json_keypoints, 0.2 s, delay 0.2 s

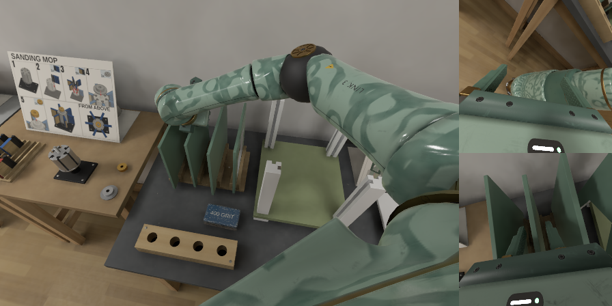R 603 -212 1017, 45 -38 -81, -64 -77 1, 40. L 110 351 786, 54 -58 -62, -41 -82 40, 110. Base. Head -30 51. Camera 93 -38 1516, 55 -31 -78, -50 -87 0
{"right": {"points": [548.9, -166.7, 1114.0, 622.0, -189.5, 1017.0, 583.6, -235.4, 1017.3]}, "left": {"points": [45.2, 419.9, 860.0, 82.9, 297.8, 812.3, 136.3, 404.0, 759.7]}, "base": [0.0, 0.0, 0.000], "head": [-0.522, 0.889]}

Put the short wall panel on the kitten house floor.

{"right": {"points": [549.3, -166.8, 1113.7, 609.7, -204.8, 1016.8, 596.9, -220.2, 1016.9]}, "left": {"points": [45.2, 419.9, 859.9, 83.0, 297.8, 812.2, 136.3, 404.0, 759.6]}, "base": [0.2, -0.1, 0.000]}
